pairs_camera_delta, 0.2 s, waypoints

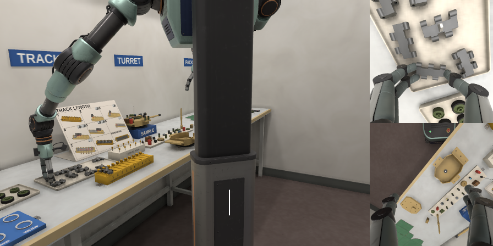R 84 -210 1559, 3 98 19, -97 7 -22, 126, tips 0 -75 146, 12 74 147, -12 74 147. L -561 225 1088, 3 98 20, 58 15 -80, 49, tips 0 33 145, 12 -35 146, -12 -31 146. Base. Camera 441, -3 -98 -20

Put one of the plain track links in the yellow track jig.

R: position x=+0 y=+0 z=+0 rotation rx=+0.0 ry=+0.0 rz=+0.1 | L: position x=+0 y=-2 z=-1 rotation rx=-0.1 ry=+0.0 rz=-0.1 grip=-17 thumb thumb_x=+0 thumb_y=-11 thumb_z=-3 index index_x=+0 index_y=+14 index_z=-2 middle middle_x=+0 middle_y=+5 middle_z=+0 | base forward=+0 left=+0 turn_left=+0.0
